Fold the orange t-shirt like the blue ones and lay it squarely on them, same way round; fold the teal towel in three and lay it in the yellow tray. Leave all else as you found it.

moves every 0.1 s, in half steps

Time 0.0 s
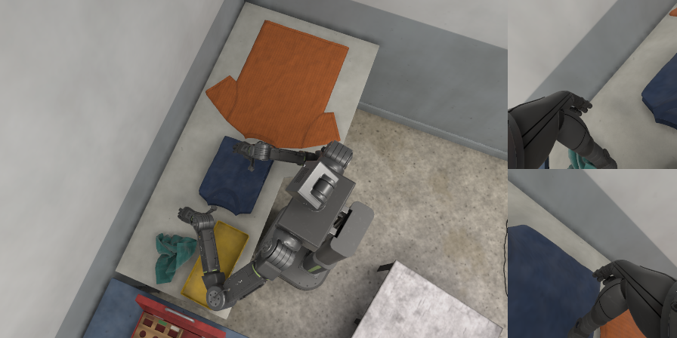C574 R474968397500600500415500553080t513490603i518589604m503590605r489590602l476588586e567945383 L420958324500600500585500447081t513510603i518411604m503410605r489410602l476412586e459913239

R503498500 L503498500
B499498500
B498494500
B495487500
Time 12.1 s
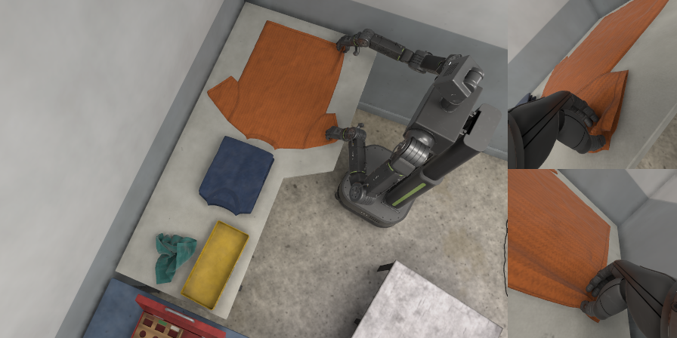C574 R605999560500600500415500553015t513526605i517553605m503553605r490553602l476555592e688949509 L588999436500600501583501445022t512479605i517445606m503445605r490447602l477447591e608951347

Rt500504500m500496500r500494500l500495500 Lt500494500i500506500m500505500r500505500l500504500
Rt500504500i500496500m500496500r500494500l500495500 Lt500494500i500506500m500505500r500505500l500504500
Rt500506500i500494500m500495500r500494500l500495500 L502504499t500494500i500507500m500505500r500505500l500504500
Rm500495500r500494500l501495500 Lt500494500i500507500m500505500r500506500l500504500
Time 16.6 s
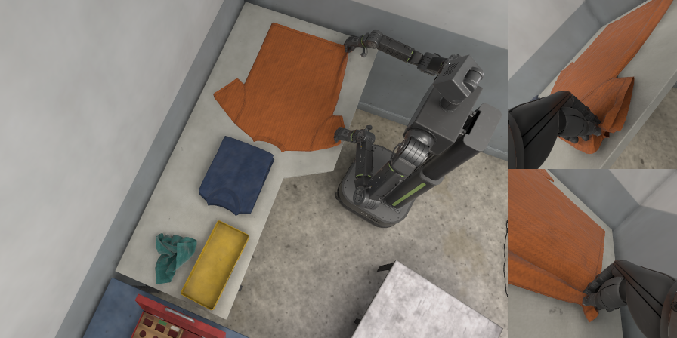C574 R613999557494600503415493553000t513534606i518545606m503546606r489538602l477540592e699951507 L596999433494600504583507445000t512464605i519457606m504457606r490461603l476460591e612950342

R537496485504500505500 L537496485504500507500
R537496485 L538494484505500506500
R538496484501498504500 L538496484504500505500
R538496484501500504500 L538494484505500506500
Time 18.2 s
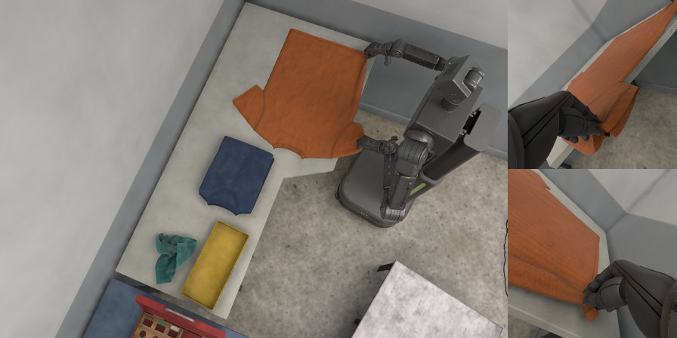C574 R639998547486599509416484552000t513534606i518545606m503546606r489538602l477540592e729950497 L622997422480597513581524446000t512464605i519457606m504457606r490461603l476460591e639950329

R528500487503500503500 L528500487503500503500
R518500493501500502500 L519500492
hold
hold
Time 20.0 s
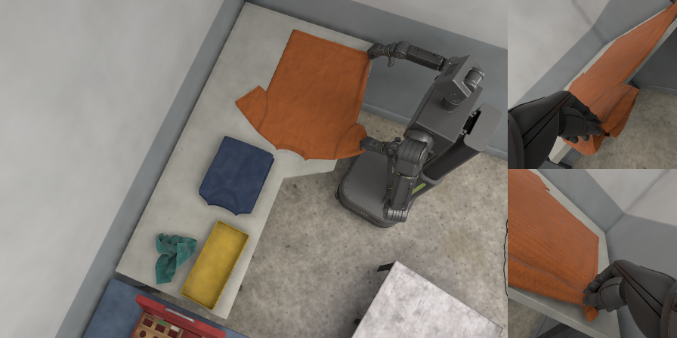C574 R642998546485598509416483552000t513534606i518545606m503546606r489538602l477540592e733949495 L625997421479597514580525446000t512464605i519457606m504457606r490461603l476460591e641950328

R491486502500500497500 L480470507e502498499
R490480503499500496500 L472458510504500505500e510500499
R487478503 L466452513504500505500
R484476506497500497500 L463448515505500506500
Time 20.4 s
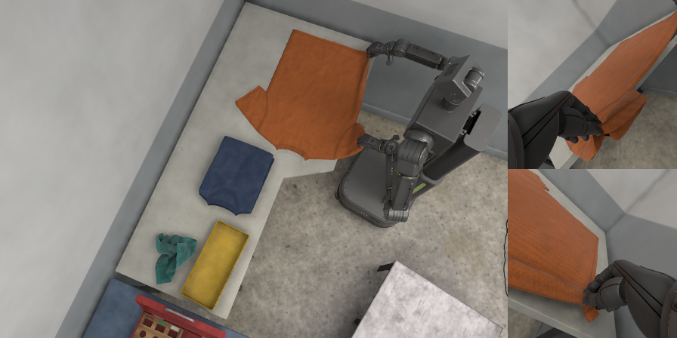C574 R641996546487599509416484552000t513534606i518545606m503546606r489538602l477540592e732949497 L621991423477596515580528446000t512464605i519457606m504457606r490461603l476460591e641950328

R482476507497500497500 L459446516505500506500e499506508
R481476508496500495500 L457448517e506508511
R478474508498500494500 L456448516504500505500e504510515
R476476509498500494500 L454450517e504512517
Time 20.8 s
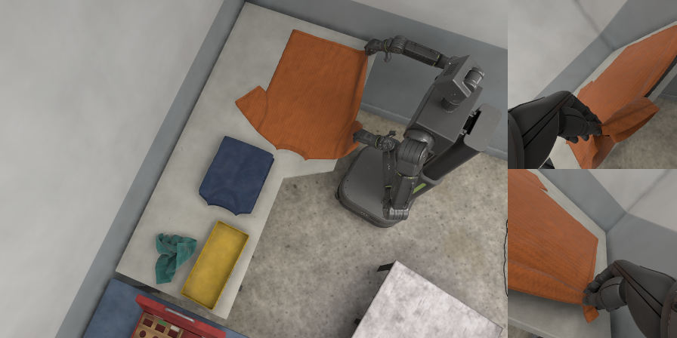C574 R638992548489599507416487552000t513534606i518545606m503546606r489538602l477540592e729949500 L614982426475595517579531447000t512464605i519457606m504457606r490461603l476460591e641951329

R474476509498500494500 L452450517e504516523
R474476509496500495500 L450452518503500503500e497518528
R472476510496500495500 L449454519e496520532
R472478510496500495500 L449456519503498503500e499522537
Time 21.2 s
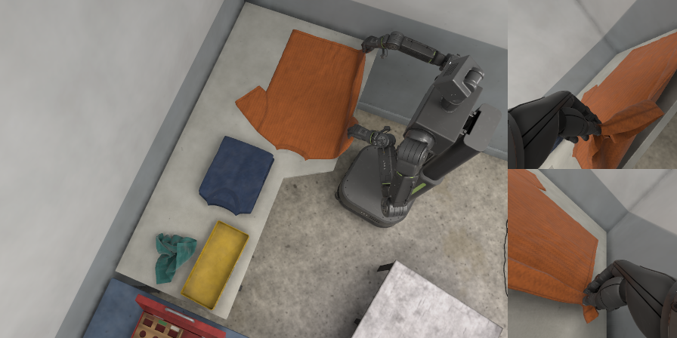C574 R633988549492600505415491552000t513534606i518545606m503546606r489538602l477540592e724949503 L604974429473595518578533447000t512464605i519457606m504457606r490461603l476460591e641954333

R471480512498500494500 L447460518503498503500e505522540
R471482512498500494500 L446462519e503524544
R469482513496500493500 L444466520e487522544
R468484511494500492500 L443470522
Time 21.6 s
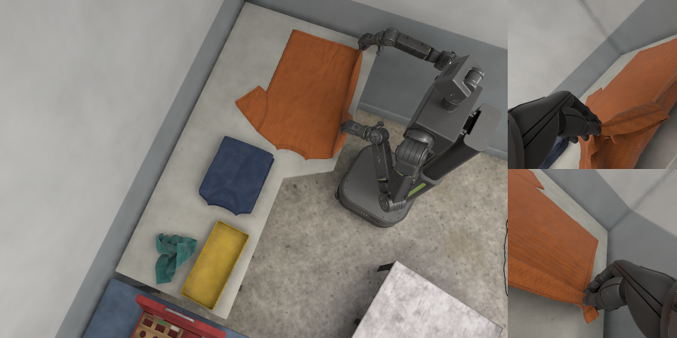C574 R628985552496600503415495552000t513534606i518545606m503546606r489538602l477540592e718948507 L595968433472594519578534448000t512464605i519457606m504457606r490461603l476460591e641957340

R466484513492500491500 L440474521500500500500
R465486511494500489500 L438476523499500498500
R466488513494500489500 L437478524
R468490511494500489500 L437480524499500498500
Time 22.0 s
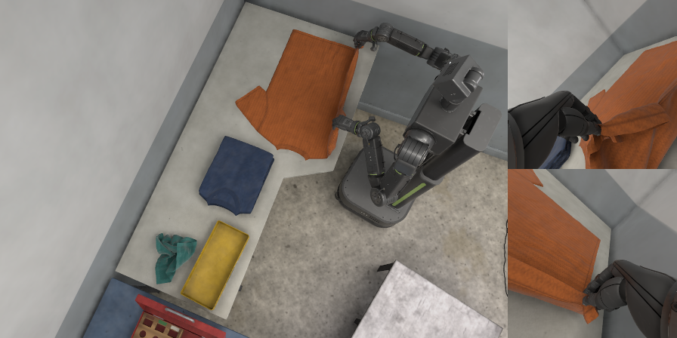C574 R622984554502600499415503553000t513534606i518545606m503546606r489538602l477540592e710947511 L585964437473594518579533448000t512464605i519457606m504457606r490461603l476460591e633960348

R471492512494500489500 L437486524497500497500
R472494510493500488500 L438490523496500495500
R474498509494500489500 L438500523495498491500
R475504508494500489500 L440510521494498489500
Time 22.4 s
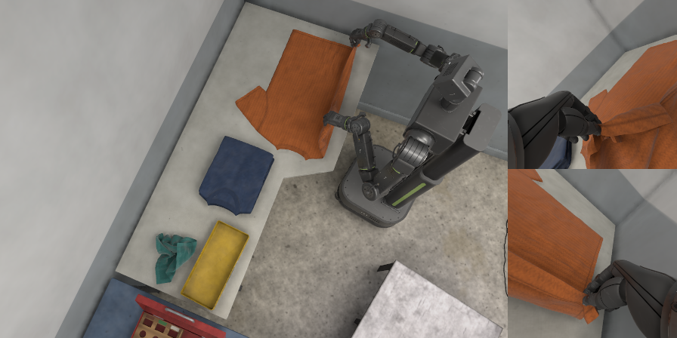C574 R618983556509599495415510552000t513534606i518545606m503546606r489538602l477540592e702946514 L575963441476596516580529447000t512464605i519456606m504457606r490461603l476460591e624960355

R478510508494500489500 L441522523493498488500
R480514507494500489500 L443530522491498486500
R482518507494500489500 L443536522490496485500
R484520506495500491500 L445542522490496485500e458490537
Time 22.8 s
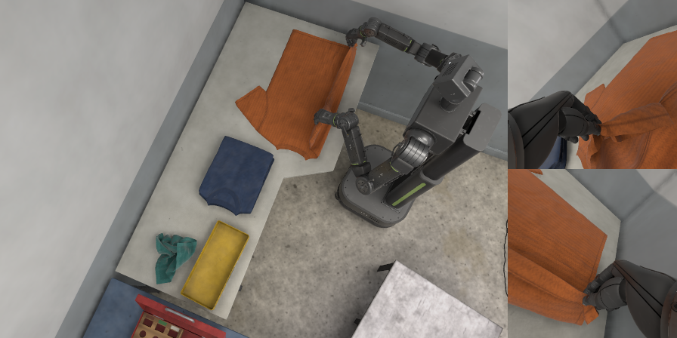C574 R614986557515598491416517552000t513534606i518545606m503546606r489538602l477540592e695945515 L565969445484598511583519447000t512464605i519456606m504457606r490461603l476460591e618959362

R485522504495500491500 L447544521490496485500e450484531
R488520502495500491500 L449544519491498486500
R491520502495500491500 L450544518490498485500
R493520501495500491500 L452544517490498482500
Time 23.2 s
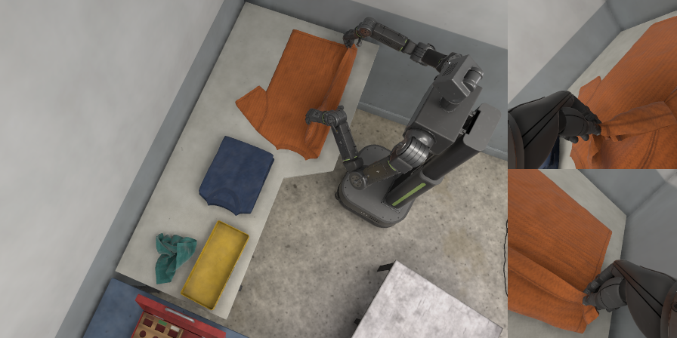C574 R612990558520597488417523551000t513534606i518545606m503546606r489538602l477540592e689944515 L557976448493600504585509448000t512463605i519456606m504457606r490461603l476460591e611957367

R496520501495500491500 L454546517490498482500
R497522500495500491500 L454548517490496482500
R498520501495500491500 L456550516490496482500
R497522500496500493500 L459552516490496482500
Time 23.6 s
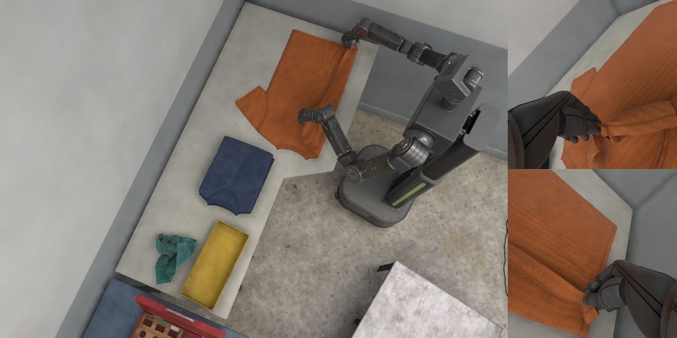C574 R612993558525596485419529550000t513534606i518545606m503546606r489538602l477540592e685943515 L549985451504600499586496449000t512463605i519456606m504457606r490461603l476460591e606955374

R497522500496500493500 L462552514490498482500
R497520500496500493500 L465552514490498485500
R499518498495500494500 L471544512491498486500
R499512498 L478534508494498489500
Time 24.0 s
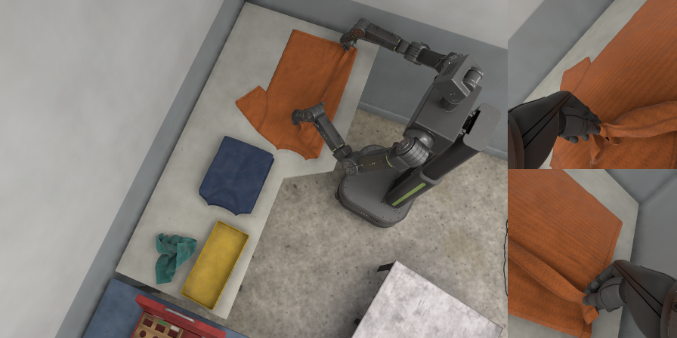C574 R611997558528594483420533550000t513534606i518545606m503546606r489538602l477540592e681942515 L544992453512599494586486451000t512463605i519456606m504457606r490461603l476460591e602952382

R500508497 L488520505
hold
hold
hold
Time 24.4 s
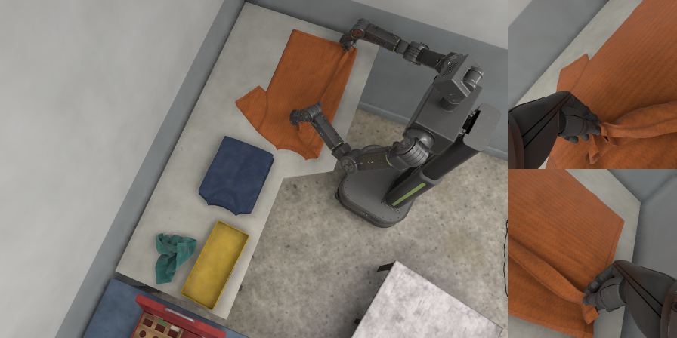C574 R611998558529594482420534549000t513534606i518545606m503546606r489538602l477540592e681942515 L543995454515599492586483451000t512462605i519456606m504457606r490461603l476460591e601951384

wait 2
R499498498t505539476i498479489m501488494r500502500l499502500 L499500498499500498500t506462477i496523488m500511493r500498500l500498501
R497498500t502517491i499496497m501501498r499510501l498509501 L496500498t503484491i498507496m500498497r499490501l498490502
R496498501t500489499i500514500m501512499r499523501l499522501 L494500499t501511499i499487499m498484499r498478501l499477501
R494498502t500478500i500519500m501516500r500522501l500523500 L493500501t500524500i500480500m498479500r499478500l501476500
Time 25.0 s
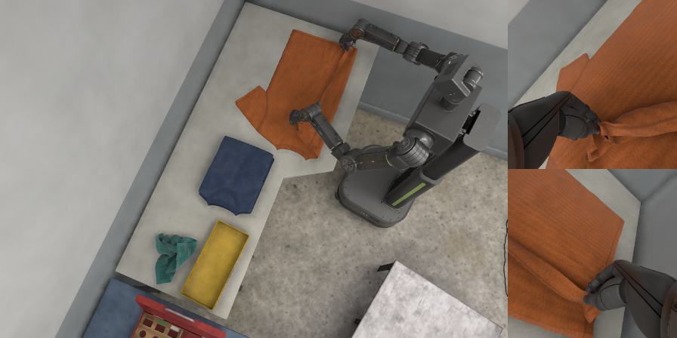C574 R611998558529594482420534549001t513536604i518549606m503550605r488548603l475549593e680941515 L542995454515598492586483451000t512462604i519453606m505451605r489452603l475450593e600950385

R494498502t500473500i500520499m501516500r501514499 L494500502t500530499i498480498m498482499r501485499
R496498501t500483500i500511499m500511500r501509499l501509499 L494500502t500520500i499487499m499490499r502492499l502492499
R496498501500500497500t500494499i500503499l501504499 L493500501498500501500t500508500i499496500m500497500r501495499l501497499
R496498501m500502500 L493500501t500500501
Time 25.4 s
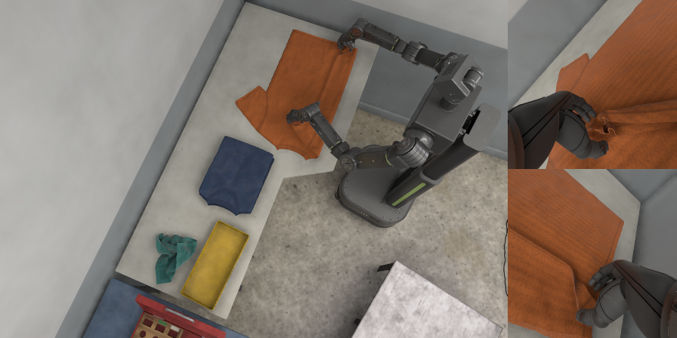C574 R610998559529594482420534549042t513512604i518566605m503566605r489565602l476567592e678941515 L541996455515598491586482451042t513488604i517433605m503434605r490436602l477433592e599950386

R494498499t500501500 L493500501t500499500
R493496501 L493500501t500499500i500501500
R494498499 L493500501e488490505
R496498501 Le486490502
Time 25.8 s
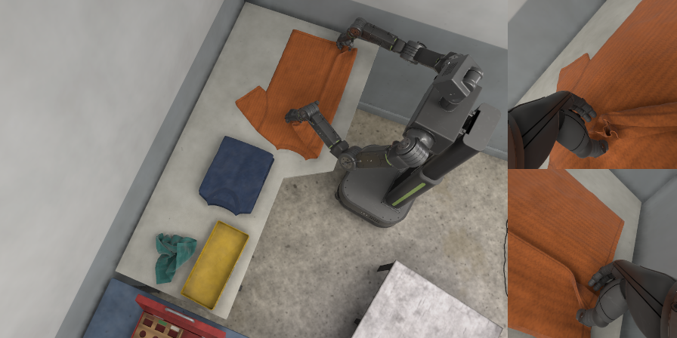C574 R608998559530594482420535549041t513513604i518566605m503566605r489566602l476567592e676940515 L540996455515598491586482451040t513487604i517435606m504434606r489434602l477433592e598949387

R497498500m500499500 L497500500
hold
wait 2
L500498497
R496498498503500503500 L496496498501500502500
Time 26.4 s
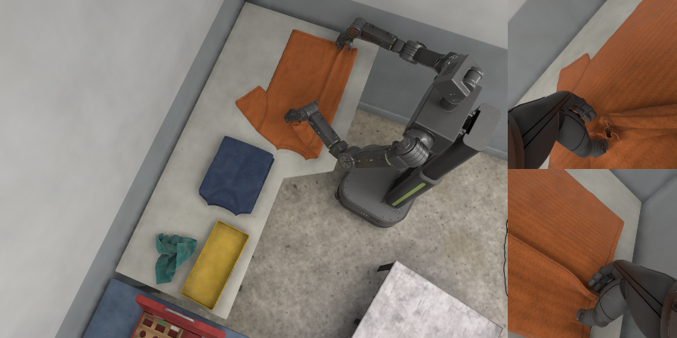C574 R608998560530594482420535549040t513513604i518566605m503565605r489566602l476567592e675939515 L539996455515598491586482451040t513487604i517435606m504434606r489434602l477433592e597948387

R488496502504500507500 L488494502504502505500
R478494505506500511500 L480490507506502511500
R470490507508500516500 L471484512510500515500
R465486508512500521500 L468478511511500519500
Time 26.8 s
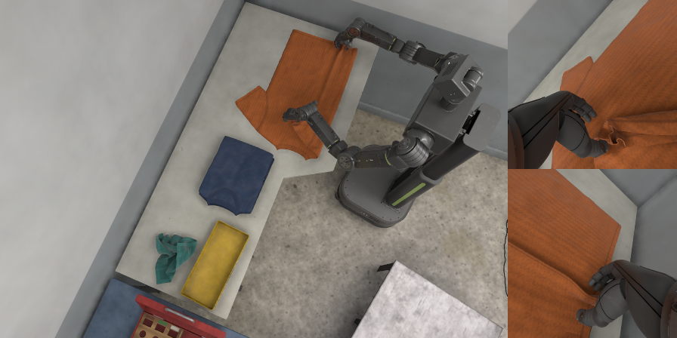C574 R605997561525596484419530550040t513513604i518566605m503565605r489566602l476567592e675939515 L536995456511599493586488450040t513487604i517435606m504434606r489434602l477433592e597948387

R467480507514500523500 L474472509514500520500
R470474504515502524500 L481466505512500521500
R474464501514504523500 L487462503512500521500
R479456499515504521500 L490458501511500519500
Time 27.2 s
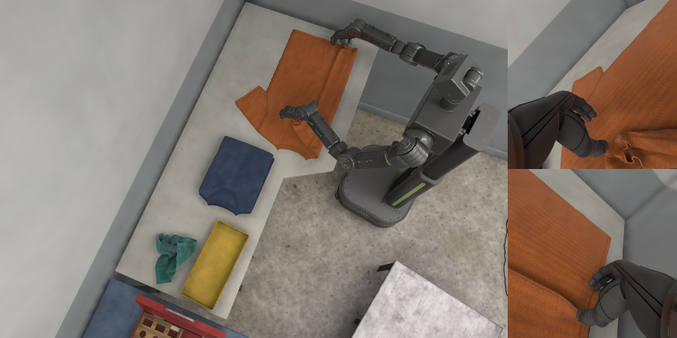C574 R599994562513599492416515553040t513513604i518566605m503565605r489566602l476567592e676941514 L532990458499600500587501450040t513487604i517435606m504434606r489434602l477433592e597948385

R483448498514504520500 L493456501511500517500
R489448496513504518500 L497456500509500514500
R492454494510502515500 L500462500507500512500
R498466494506502511500 L502472499505500509500
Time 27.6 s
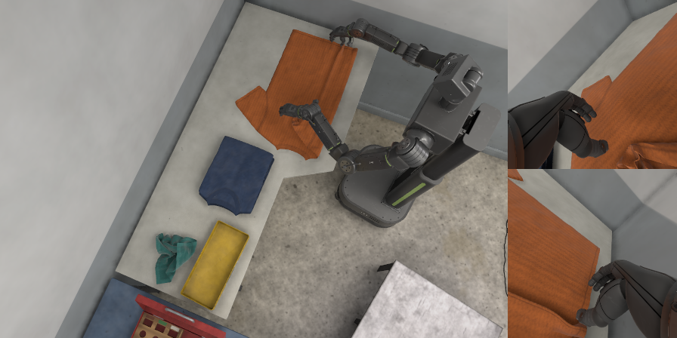C574 R596986562502600499417502555040t513513604i518566605m503565605r489566602l476567592e680943514 L530983459491599506586511450040t513487604i517435606m504434606r489434602l477433592e598949382

hold
hold
hold
hold
B502500500
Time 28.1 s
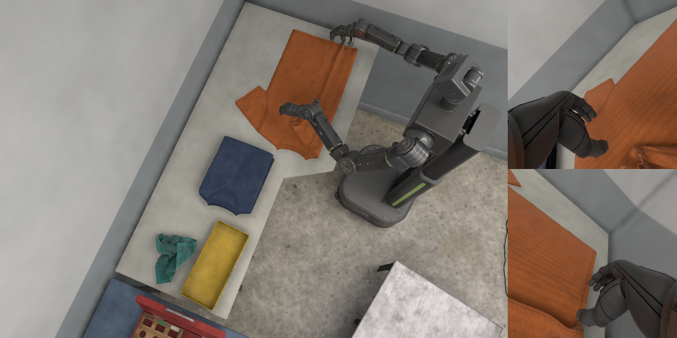C574 R596984562500600500417500555040t513513604i518566605m503565605r489566602l476567592e681943514 L530981459488599507586513451040t513487604i517435606m504434606r489434602l477433592e598949382

B509501500
R500498497 B519503500
B530505500
B539507500
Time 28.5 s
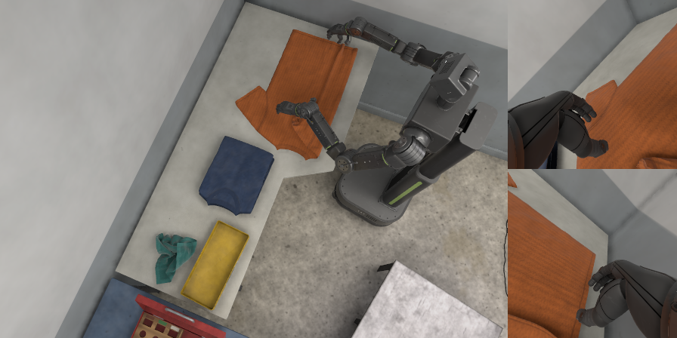C574 R590983564499600500417499555040t513513604i518566605m503565605r489566602l476567592e674943516 L524981461488599507586514451040t513487604i517435606m504434606r489434602l477433592e591949385

B546508500
B551509499
R503496497 B553509499
B553509500
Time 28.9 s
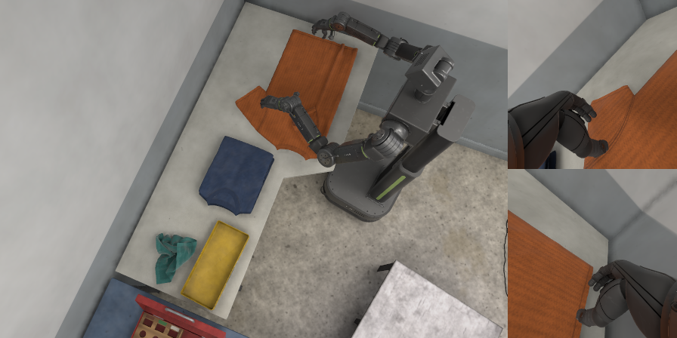C574 R570984573500600500417500556040t513513604i518566605m503565605r489566602l476567592e656943524 L504981470488599507586513450040t513487604i517435606m504434606r489434602l477433592e572949393

B551509500
B547508500
B541507500
B533506500
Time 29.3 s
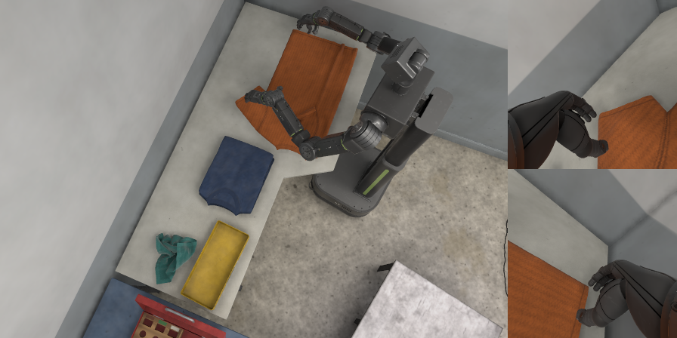C574 R553984580500600500417500556040t513513604i518566605m503565605r489566602l476567592e637943532 L487982477489599507586513450040t513487604i517435606m504434606r489434602l477433592e553949400

B523505500
B513502500
hold
hold
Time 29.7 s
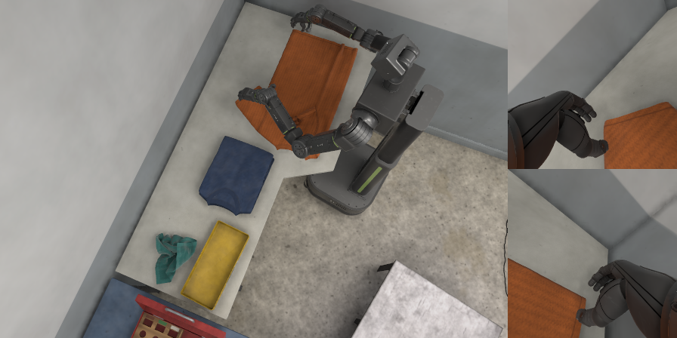C574 R545984583500600500417500556040t513513604i518566605m503565605r489566602l476567592e631943534 L479981480488599507586513450040t513487604i517435606m504434606r489434602l477433592e547949402

hold
hold
hold
hold
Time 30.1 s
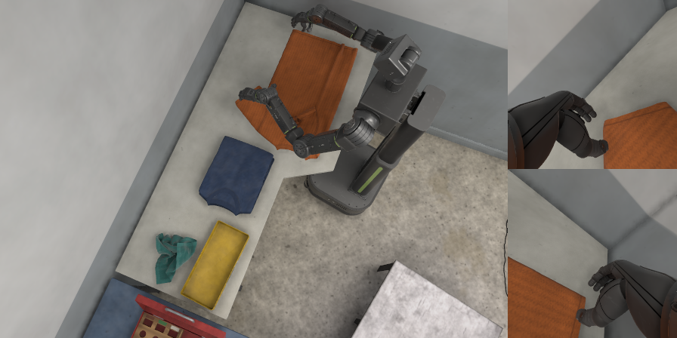C574 R545984583500600500417500556040t513513604i518566605m503565605r489566602l476567592e631943534 L480981480488599507586513450040t513487604i517435606m504434606r489434602l477433592e547949403

hold
hold
R502502499t500503500i500497500m500497500r500497500l500496500 L499504498499498498500t500497500i500503500m500503500r500503500l500502500
R498510501t500505500i500498500m500498500r500496500 L494512502499494498500t500495499m500502499r500504500l500504500
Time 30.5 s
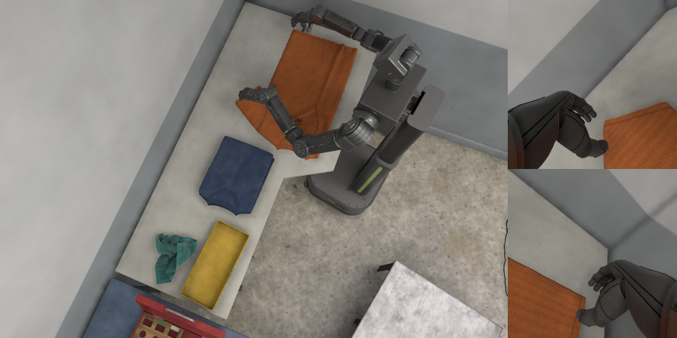C574 R545984583500600500417500556039t513513604i518565605m503565605r489565602l476567592e631943534 L480981480488599507586513451039t513487605i517435606m504435606r489434602l477433592e547949403

R497520503t501518497i500491499m500495499 L487522506499490496500t501482496i500510498m500505498
R497526505t500501500i500499500m500499500 L481530508498488494500t500499500i500502500m500501500l500502500
R495530507t501513497i500492499m500495499 L478536511496486493500t501489498i500507498m500504499e484480537
R495532507t499493501i500502500m500500501 L475538510495484491500t499507502i500497501m500500501e477472538
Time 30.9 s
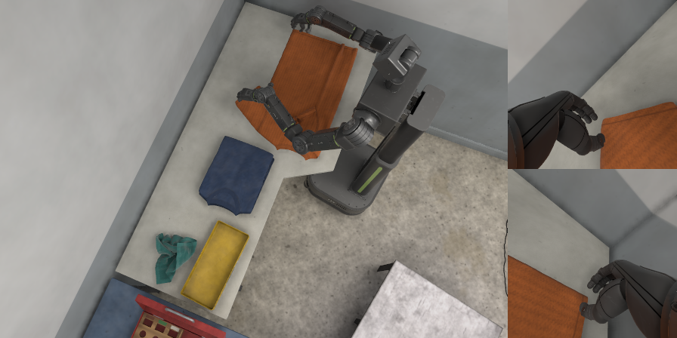C574 R545987584500600500417500556026t513522604i518560605m504562605r489562602l476564592e629943534 L477985481491599505589510455026t513478603i517441605m504438605r490438602l477436592e546948407

R494534508m500501500 L475540510497482490500e478470542
R496534508i500504501 L474540509497482490500
R496534508m500501500 L475538508496484493500
R498532507 L476536509496484493500
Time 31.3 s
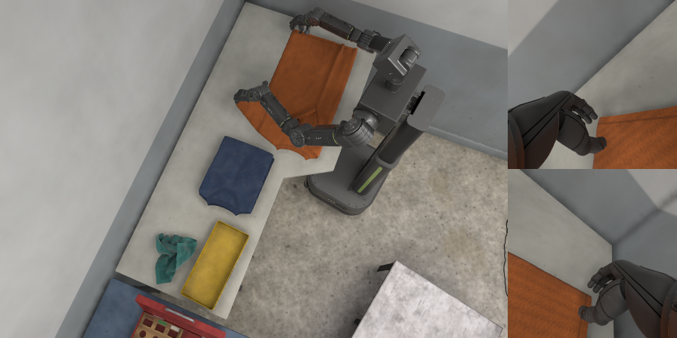C574 R544993585500600500417500556031t512518604i518562605m503562605r489562602l476564592e627943533 L473992483496600502593504464031t512482605i517439606m504438605r490438602l477436592e543943414

R497526505 L480530507498486494500
R498520504 L485524504499490496500
L493514501499494498500
hold
